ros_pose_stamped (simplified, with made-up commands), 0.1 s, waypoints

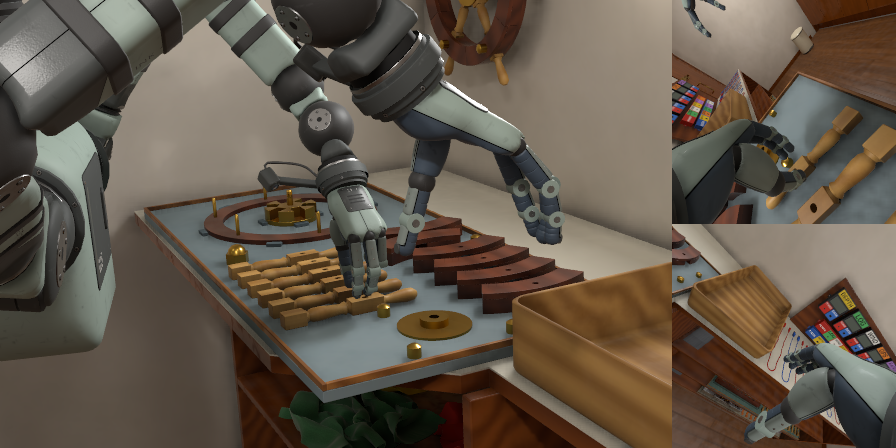R 441 -411 241, 0 1 -100, 100 7 0, 81, tips 13 -10 103, 18 89 104, 3 90 105, -11 90 102. L 417 48 51, 0 0 -100, -25 97 0, 24, tips 13 -21 105, 20 -58 105, 5 -58 105, -8 -34 56. Base. Camera 267 -1052 438, 11 96 -27, 99 -14 -7
right_pose: {position: {x: 0.4410, y: -0.4107, z: 0.2406}, orientation: {x: -0.683, y: -0.730, z: -0.003, w: 0.002}}
right_gripper: {position: 0.0806}
right_thumb: {thumb_x: 0.0125, thumb_y: -0.0104, thumb_z: 0.1033}
right_index: {index_x: 0.0177, index_y: 0.0890, index_z: 0.1043}
right_middle: {middle_x: 0.0033, middle_y: 0.0896, middle_z: 0.1053}
right_ring: {ring_x: -0.0105, ring_y: 0.0899, ring_z: 0.1022}
left_pose: {position: {x: 0.4172, y: 0.0478, z: 0.0512}, orientation: {x: 0.128, y: -0.992, z: 0.000, w: 0.002}}
left_gripper: {position: 0.0240}
left_thumb: {thumb_x: 0.0129, thumb_y: -0.0212, thumb_z: 0.1046}
left_index: {index_x: 0.0197, index_y: -0.0578, index_z: 0.1052}
left_middle: {middle_x: 0.0053, middle_y: -0.0579, middle_z: 0.1051}
left_ring: {ring_x: -0.0084, ring_y: -0.0337, ring_z: 0.0560}
base: {forward: 0.0000, left: 0.0000, turn_left: 0.000}

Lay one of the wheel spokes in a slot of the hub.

right_pose: {position: {x: 0.4411, y: -0.4109, z: 0.2404}, orientation: {x: -0.683, y: -0.730, z: -0.003, w: 0.002}}
left_pose: {position: {x: 0.4180, y: 0.0475, z: 0.0515}, orientation: {x: 0.128, y: -0.992, z: 0.000, w: 0.002}}
left_gripper: {position: 0.0239}
left_thumb: {thumb_x: 0.0131, thumb_y: -0.0212, thumb_z: 0.1046}
left_index: {index_x: 0.0197, index_y: -0.0583, index_z: 0.1059}
left_middle: {middle_x: 0.0052, middle_y: -0.0576, middle_z: 0.1057}
left_ring: {ring_x: -0.0084, ring_y: -0.0336, ring_z: 0.0553}
base: {forward: 0.0003, left: 0.0000, turn_left: 0.000}
